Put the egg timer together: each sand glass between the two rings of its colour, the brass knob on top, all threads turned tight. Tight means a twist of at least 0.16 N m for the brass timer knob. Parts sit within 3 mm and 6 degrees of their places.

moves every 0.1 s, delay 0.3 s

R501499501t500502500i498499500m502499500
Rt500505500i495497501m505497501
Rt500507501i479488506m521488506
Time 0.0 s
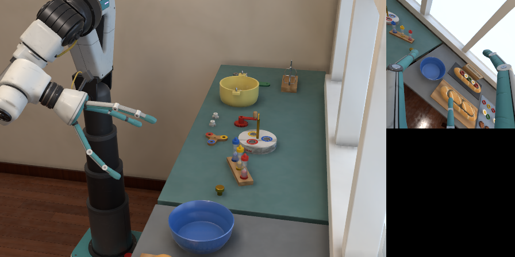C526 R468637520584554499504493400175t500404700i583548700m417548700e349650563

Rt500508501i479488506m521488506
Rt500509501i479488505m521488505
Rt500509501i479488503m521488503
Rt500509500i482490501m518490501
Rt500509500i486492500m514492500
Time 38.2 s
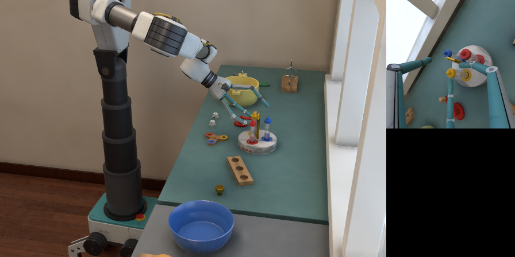C526 R557695668577563491437577505067t500443699i527515699m473516699e483597603

R483476514507512512500t500512500e505481504
R479480516508515515500t500502500i495498499m505497500
R477485518509516516500t500507498i487493497m513492497
R476490519510517517500t500501500i499500500m500500501
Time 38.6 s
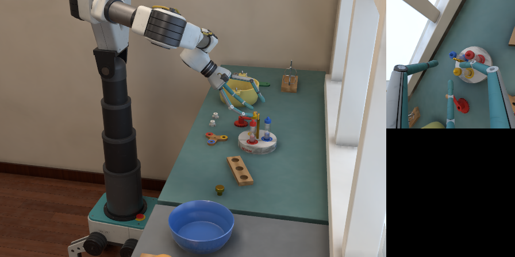C526 R555686669573567490434574510057t500460699i528516699m472516699e483591602

R475494519510517517500t500503501i505503501m495503501
R475496517510518517500t500500501
R477501512510518518500
R480506505510518518500i501500500
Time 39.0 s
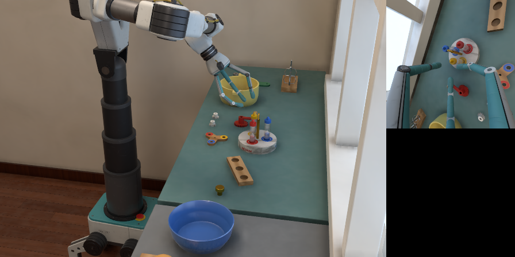C526 R548682673560579486426561528041t500467698i520512698m480512698e486587606

R482513496511518518500e491511490
R484517488511517518500e486513485
R486520483511517517500
R486522482510517517500
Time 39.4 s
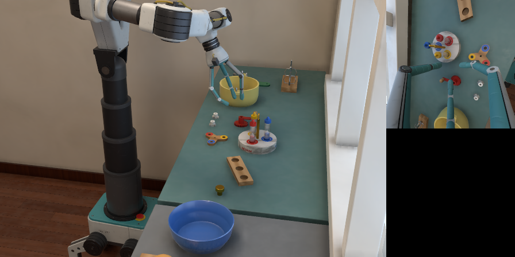C526 R538683678536592486424538553052t500468699i528516699m472516700e487590607

R485526484509516515500
R484529486507513513500
R482533492505509509500
R481535496503505505500
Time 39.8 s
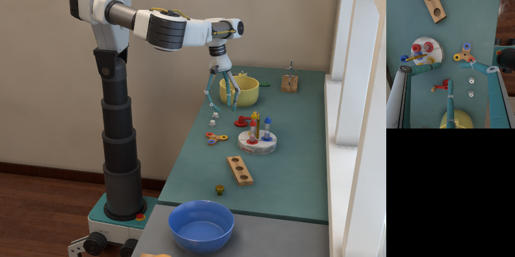C526 R531690674514599493432514572052t500468699i528516699m472516700e483595602

R483531500
R487522501
R492512501
R496505501
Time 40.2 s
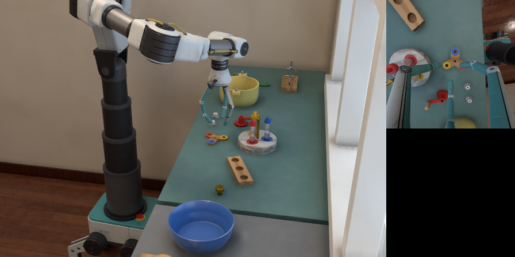C526 R524701670500600500441501581052t500468699i528516699m472516700e478603599

hold
hold
hold
R500503502
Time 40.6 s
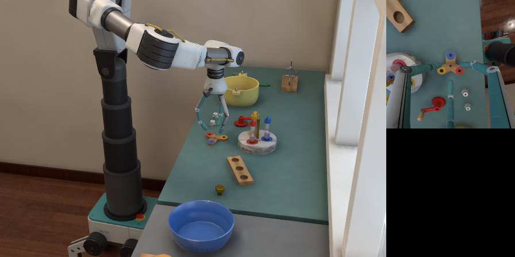C526 R521707670500600500441500581052t500468699i528516699m472516700e477606599

R500508501
R500515501500501500500
R500519501
R499520502
R499517502
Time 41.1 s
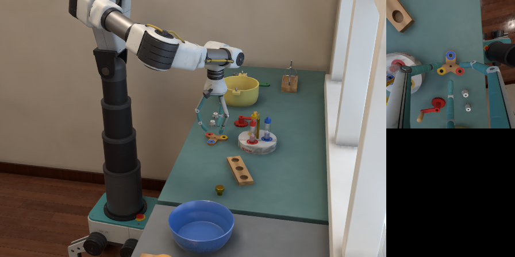C526 R521709670500600500441500581052t500468699i528516699m472516700e477607599

R500513501
R499509501
hold
hold
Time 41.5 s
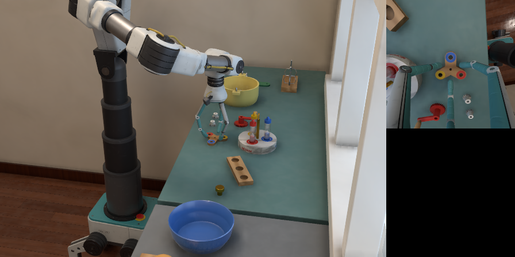C526 R521715670500600500442500581052t500468699i528516699m472516700e477610600

hold
Rt500502500i498499500m502499500
Rt500508500i493496500m507496500
Rt500511500i490494500m510494500
Rt500511500i490494500m510494500
